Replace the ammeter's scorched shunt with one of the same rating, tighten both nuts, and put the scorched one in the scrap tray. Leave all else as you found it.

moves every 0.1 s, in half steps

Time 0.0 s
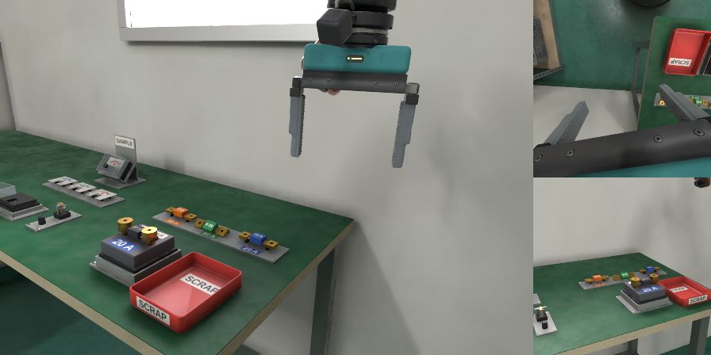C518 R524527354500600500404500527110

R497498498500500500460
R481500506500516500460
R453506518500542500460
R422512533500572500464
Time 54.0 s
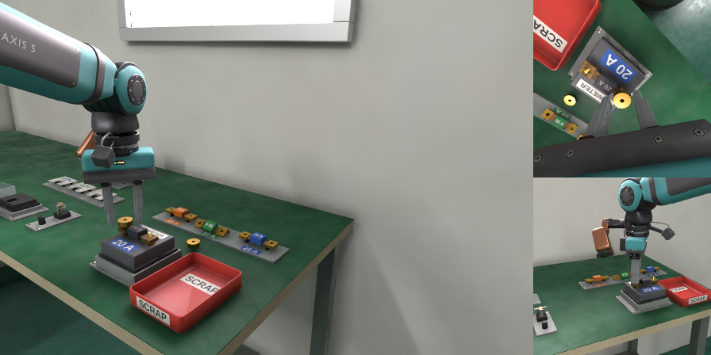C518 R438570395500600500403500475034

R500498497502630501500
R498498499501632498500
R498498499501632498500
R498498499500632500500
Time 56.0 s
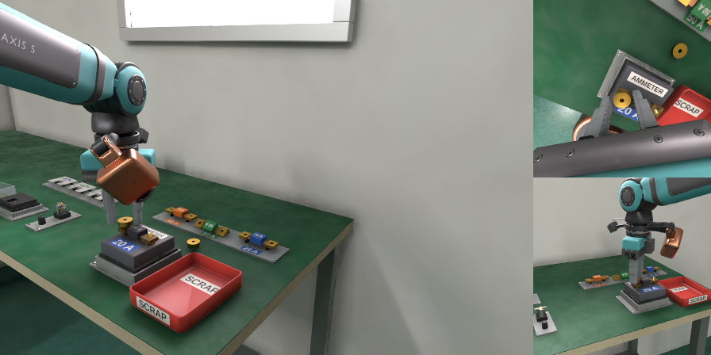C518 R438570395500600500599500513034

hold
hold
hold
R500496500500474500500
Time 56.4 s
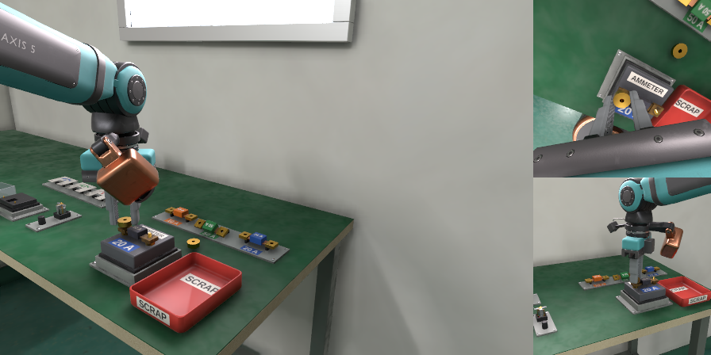C518 R438570395500600500599500514025

R500496500500430500500
R500496497500392500500
R500496497500374500500
R500496497500370500500
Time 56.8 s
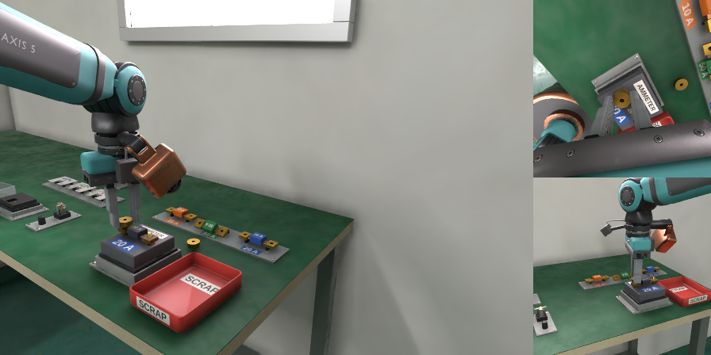C518 R438570395500600500570500571025

R498496499500368500500
R500496497500368500500
R500496497500368500500
R500496497500368500500
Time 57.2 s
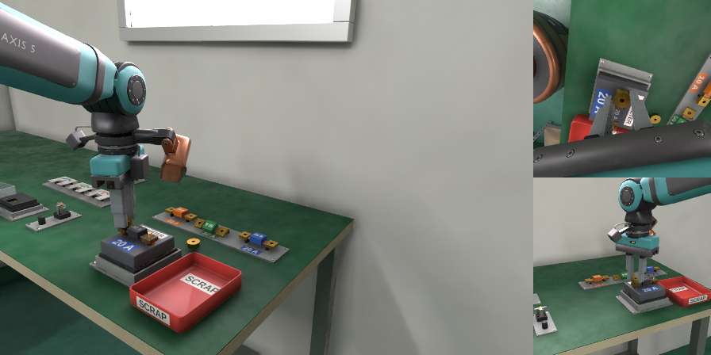C518 R438570395500600500494500600025

R500496497500368500500
R500496497500368500500
R500496497500368500500
R500496497500368500500
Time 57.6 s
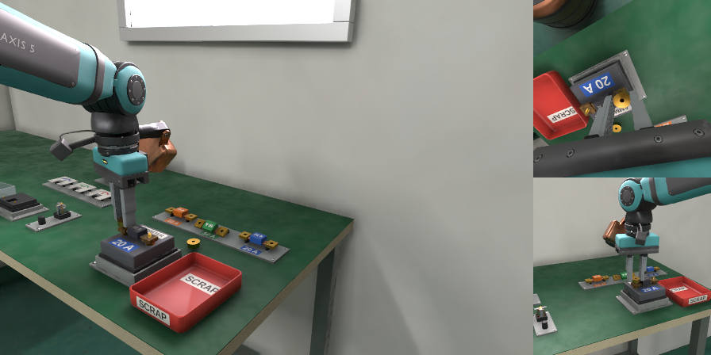C518 R438570395500600500422500562025

R500496497500368500500
R500498497500368500500
R500498497498368499500
R500498497498368499500
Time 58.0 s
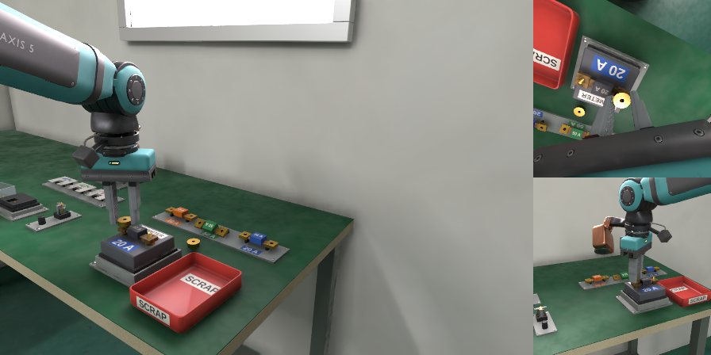C518 R438570395500600501401500483025

R500498497498368499500
R500498497500368500500
R500498497500368500500
R501498498500368500500
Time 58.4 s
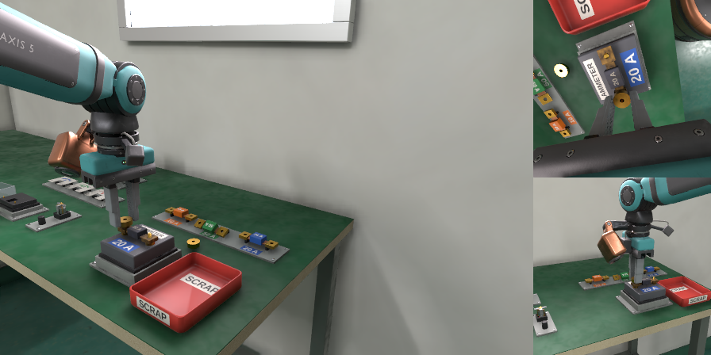C518 R438570395500600501446500416025

R501498498500368500500
R501498498500368500500
R500496497500368500500
R500496497500370500500
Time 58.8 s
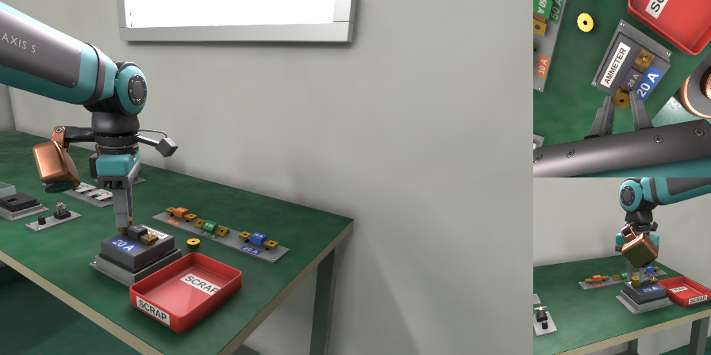C518 R438570395499600500516500401025

R501496498501370498500
R501496498501390498500
R501498498500426500500
R501498498500464500500
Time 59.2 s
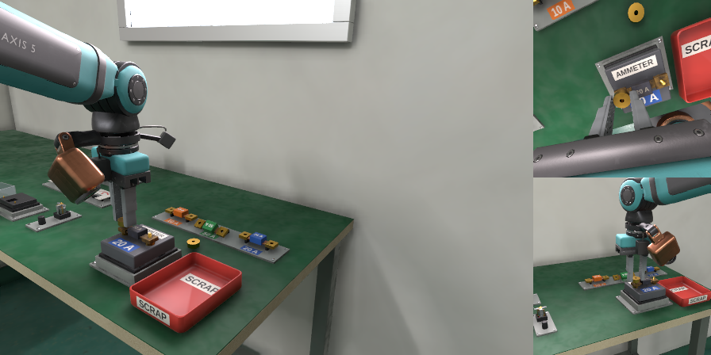C518 R438570395499600500578500437025

hold
R500498497501496498500
hold
hold
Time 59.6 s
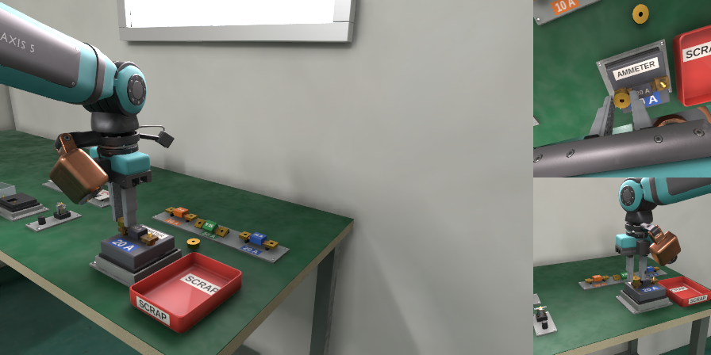C518 R438570395500600500580500440025

R501496498500500500510
hold
hold
R498498499
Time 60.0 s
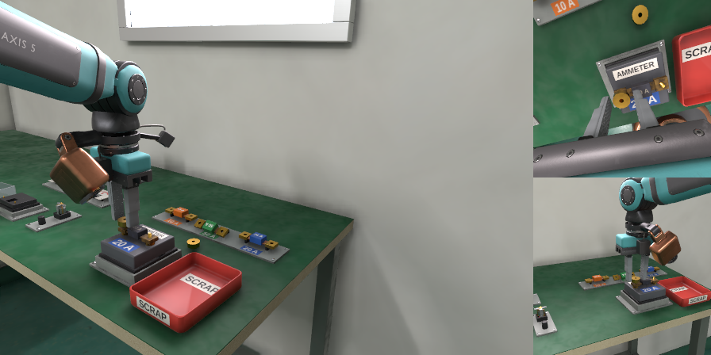C518 R438570395500600500580500440035

R498498499500508500500
R498498499500548500500
R498498499500592500500
R500498497500622500500
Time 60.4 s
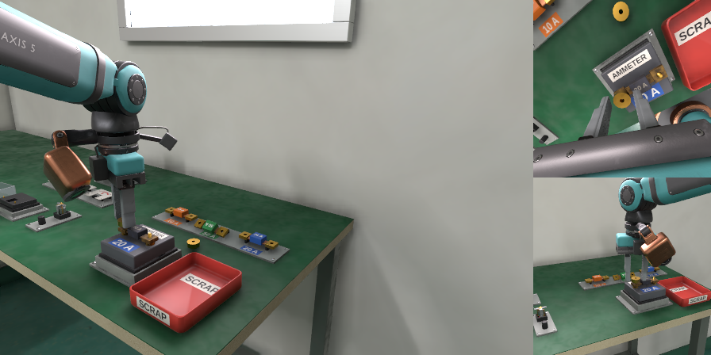C518 R438570395500600500553500415035

R500498497500630500500
R501498498500632500500
R500498500500632500500
R500498500502632501500
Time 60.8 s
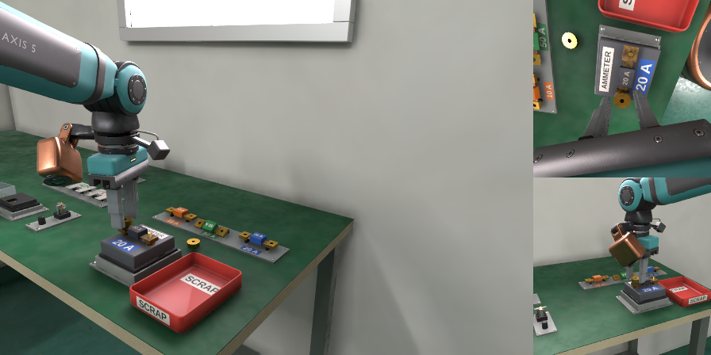C518 R438570395500600499473499404035

R500498497503632500500
R500498497501632498500
R500498497500632500500
R498498499500632500500
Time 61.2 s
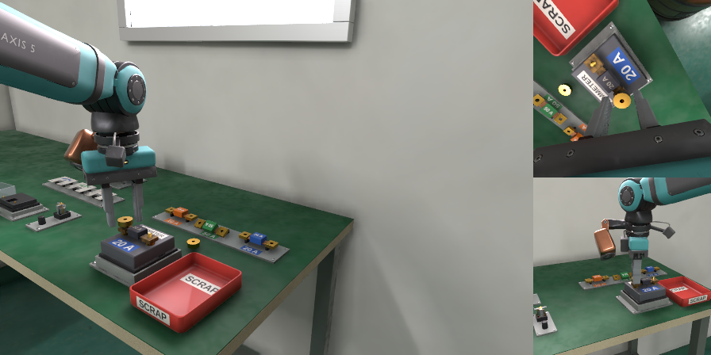C518 R438570395500600500410500455035

R500498497502630501500
R500496497501630498500
R501496498501632498500
R500498500500632500500
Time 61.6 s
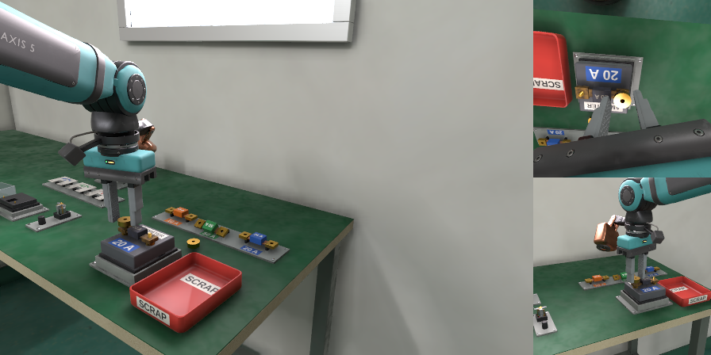C518 R438570395500600500403500526035

R498498499500632500500
R500498497500632500500
R500498497501632498500
R500498497501632498500
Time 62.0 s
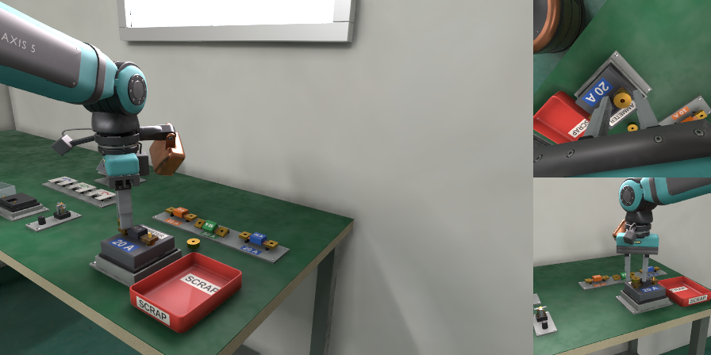C518 R438570395500600500465500594035

R498498499500632500500
R498498499500632500500
R500498500500632500500
R500498497500630500500
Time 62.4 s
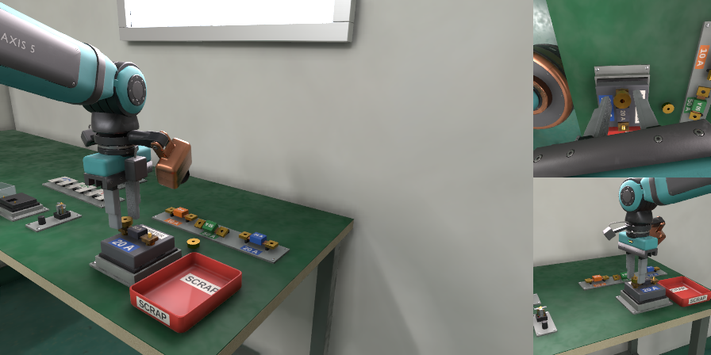C518 R438570395500600500546500589035

R500498497500630500500
R500498497500632500500
R500498500500626500500
R500498500499592502500
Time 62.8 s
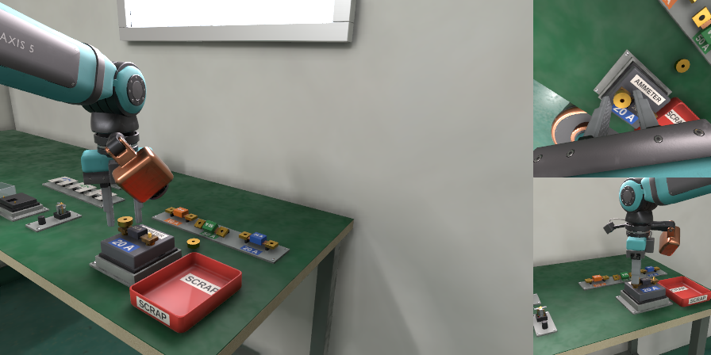C518 R438570395500600500593500537035

R498498499499554502500
hold
R500496497500506500500
hold
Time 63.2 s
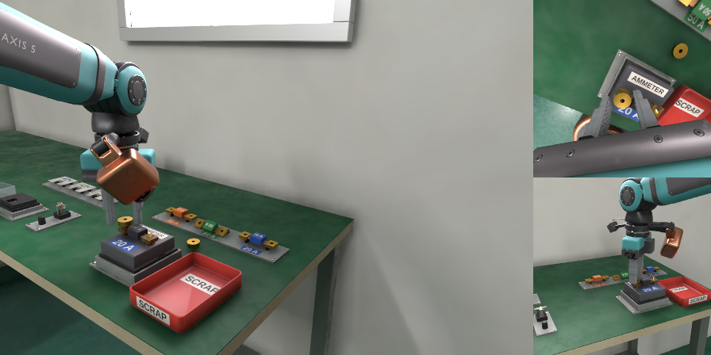C518 R438570395500600500599500513035

R501498498500500500465
hold
hold
hold
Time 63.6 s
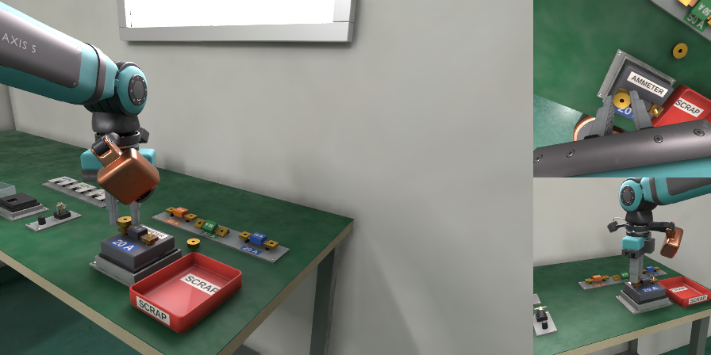C518 R438570395499600500599501513025

R498498499500492500500
R498498499500454500500
R498498499500410500500
R498498499500378500500
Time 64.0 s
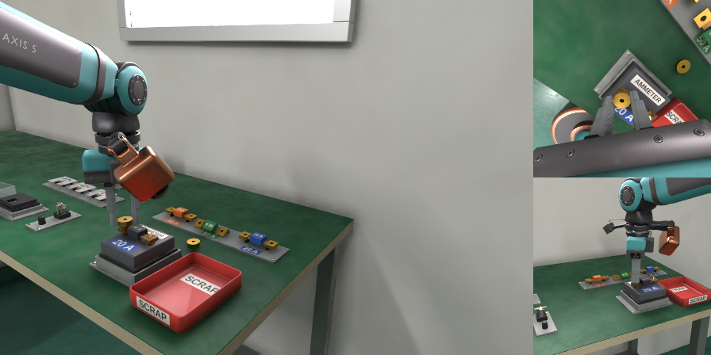C518 R438570395500600499588501547025

R498498499500370500500
R500498497500368500500
R500498497500368500500
R500498497500368500500
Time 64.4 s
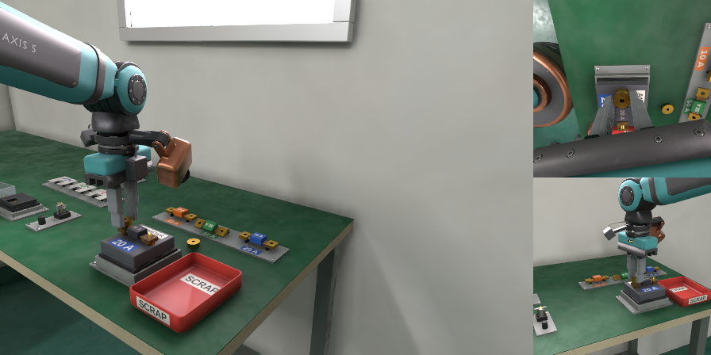C518 R438570395500600499525501597025

R500498497500368500500
R500498497500368500500
R500498497500368500500
R500498497500368500500
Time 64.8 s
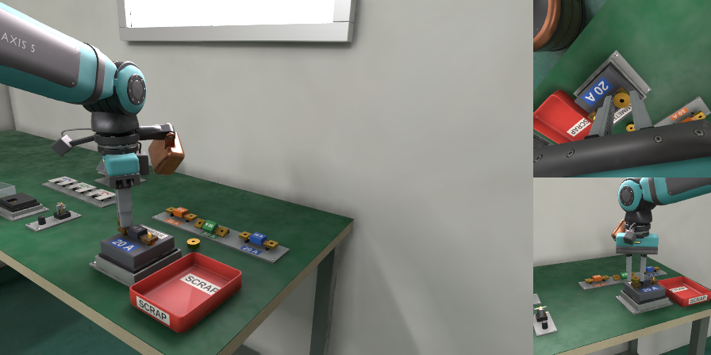C518 R438570395501600500444500583025

R500498497500368500500
R500498497500368500500
R500498497500370500500
R500498497500370500500
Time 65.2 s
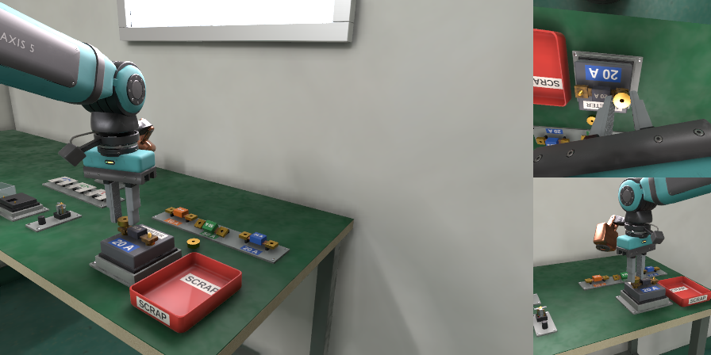C518 R438570395500600500401500515025

R500498497500368500500
R501498496500368500500
R501498496500368500500
R501498496500368500500
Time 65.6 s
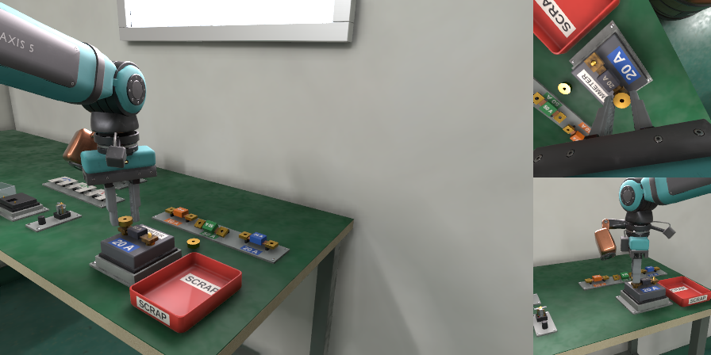C518 R438570395500600501423500437025

R500498497498368499500
R500498497498368499500
R500498497498368499500
R501498498500368500500
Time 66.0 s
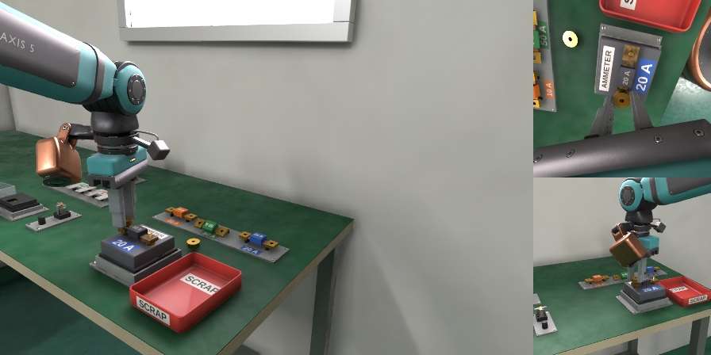C518 R438570395500600500495500400025

R501498498500368500500
R501498498500368500500
R501498498500374500500
R501498498500408500500
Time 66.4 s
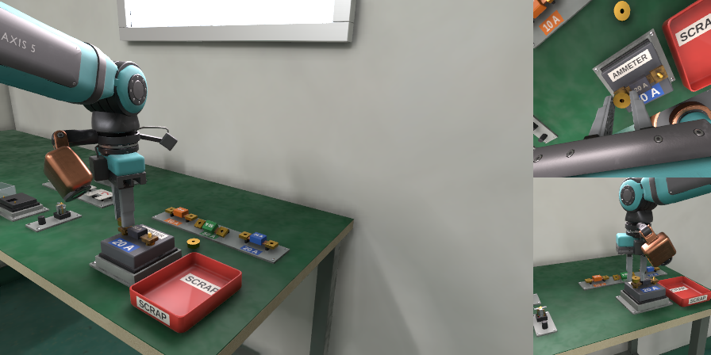C518 R438570395499600500569500428025

R501498498501446498500
hold
hold
R501498498500500500500
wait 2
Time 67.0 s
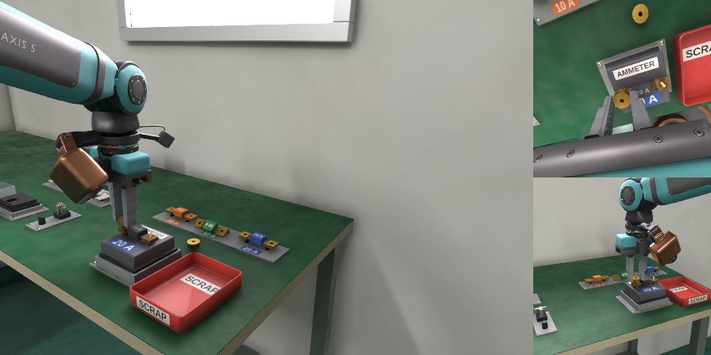C518 R438570395499600500579500439025

R500498497500500500510
hold
hold
hold
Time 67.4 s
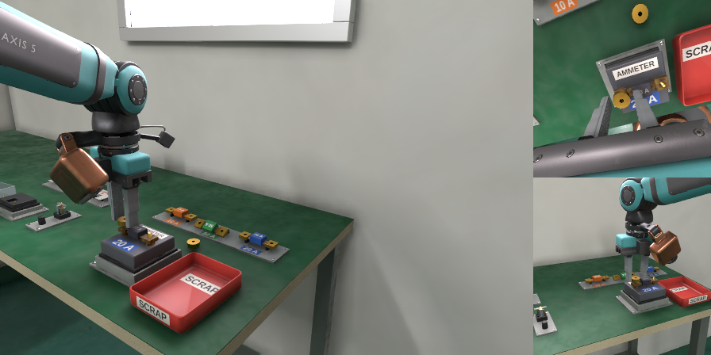C518 R438570395499600500579500439035

R500496500500508500500
R500498500500546500500
R500498500500590500500
R500498497500622500500
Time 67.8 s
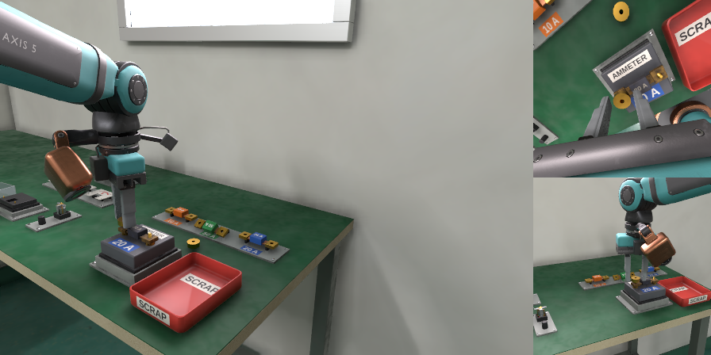C518 R438570395499600500562500421035

R500496497500630500500
R500498497500632500500
R498498499500632500500
R498498499500632500500
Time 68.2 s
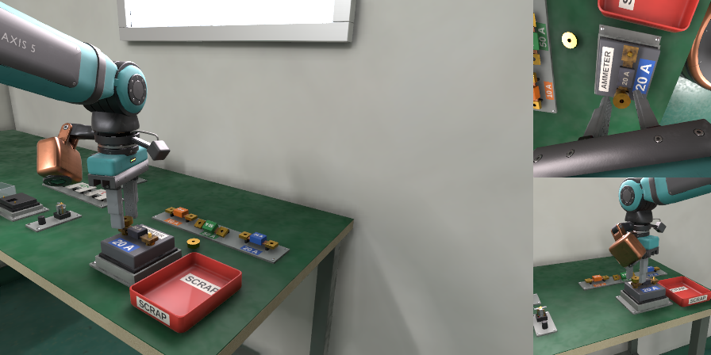C518 R438570395500600500484500401035

R500498497500632500500
R501498498501632498500
R501498498501632498500
R498498499501632498500
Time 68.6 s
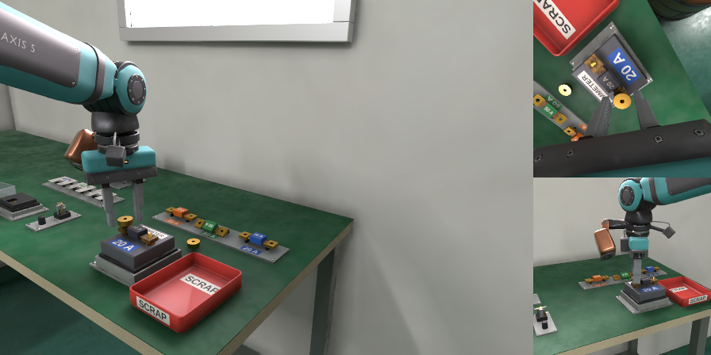C518 R438570395500600500411500455035

R500498497502632501500
R500498497502632501500
R501496498500630500500
R498496499500630500500
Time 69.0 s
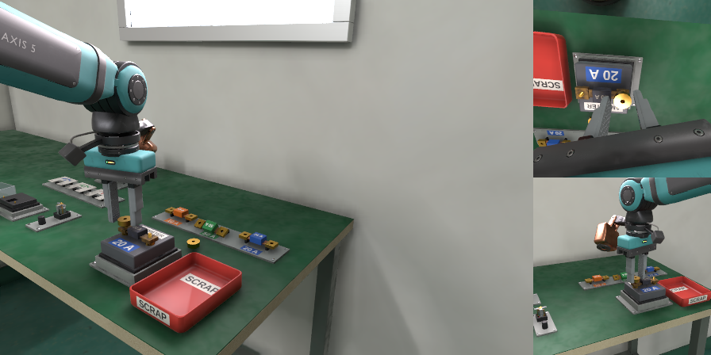C518 R438570395500600500407500536035

R498498499501632498500
R500498497501632498500
R500498497500632500500
R500498500500632500500
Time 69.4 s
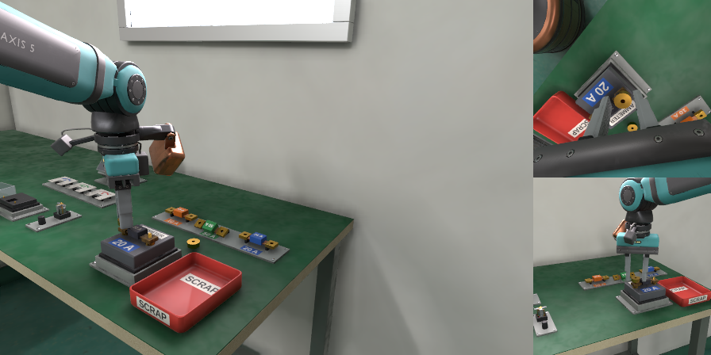C518 R438570395500600500464500593035

R498498499500628500500
R498498499498606499500
R500498497500578500500
R501498498500544500500
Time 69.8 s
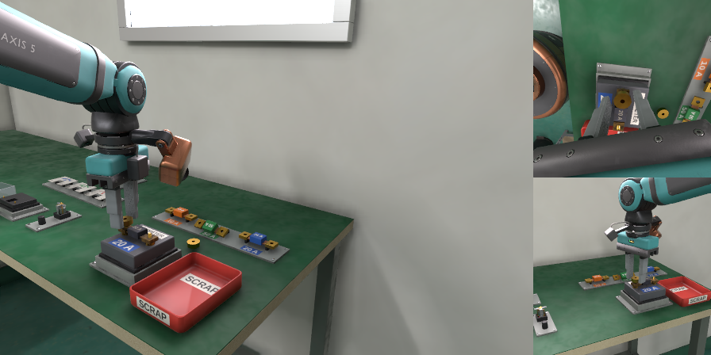C518 R438570395500600500526500596035

hold
hold
R498498499500500500465
hold
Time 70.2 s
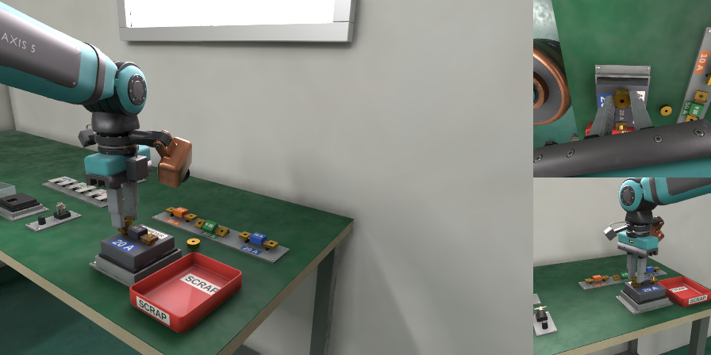C518 R438570395500600500531500595025

hold
hold
R498498499500492500500
R498498499500454500500
R498498499500410500500
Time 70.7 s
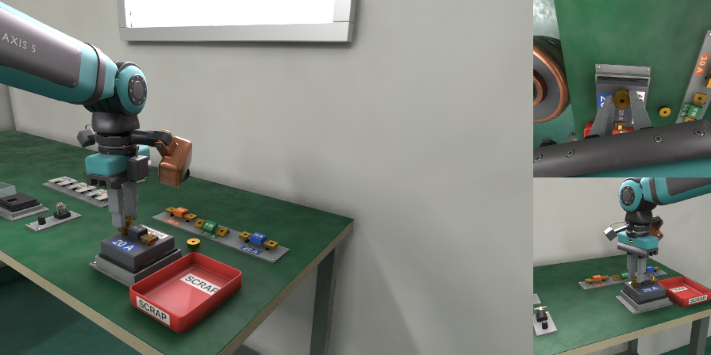C518 R438570395500600500523500597024

R500498497500378500500
R500498497500370500500
R500498497500368500500
R500498497500368500500
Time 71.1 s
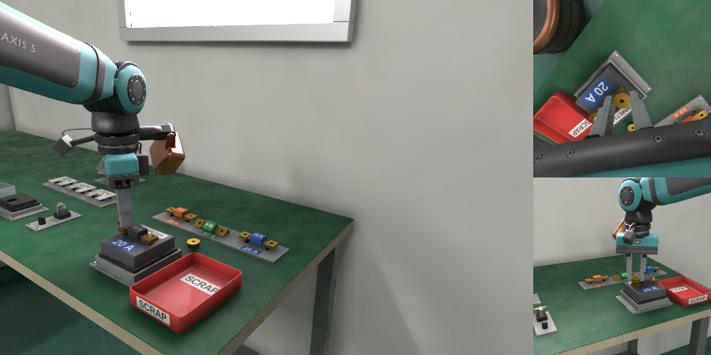C518 R438570395500600500447500585024

R500498497500368500500
R500498497500368500500
R500498497500368500500
R500498497500368500500
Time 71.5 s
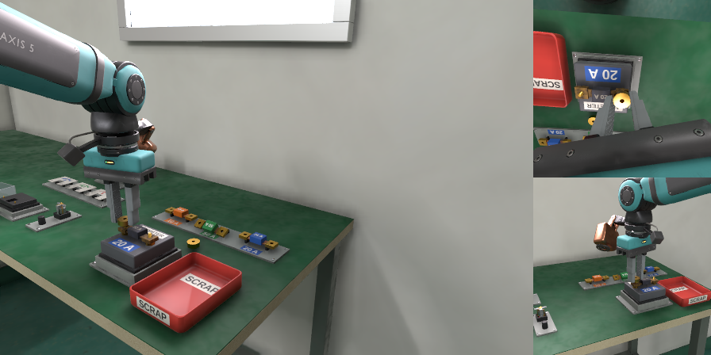C518 R438570395501600500404501527024

R500498497499368502500
R500498497499368502500
R500498497498368499500
R500498497500370500500
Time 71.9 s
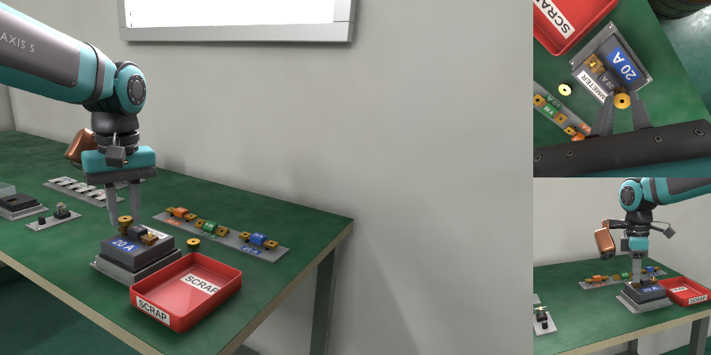C518 R438570395500600500415500447024

R500498497500370500500
R500498497500368500500
R500498497500368500500
R500498497498368499500
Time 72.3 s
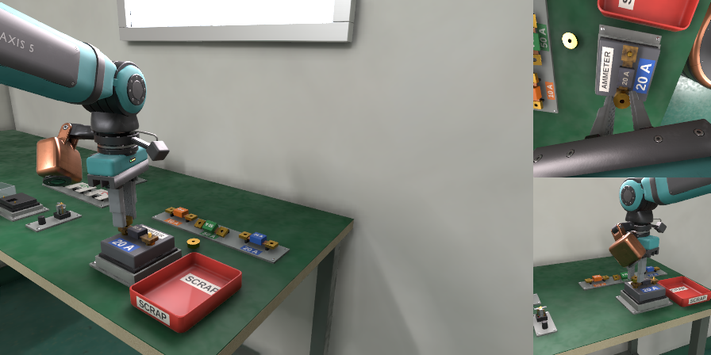C518 R438570395500600501493501400023

R500498497498368499500
R500498497498370499500
R500498497500374500500
R500496497500388500500
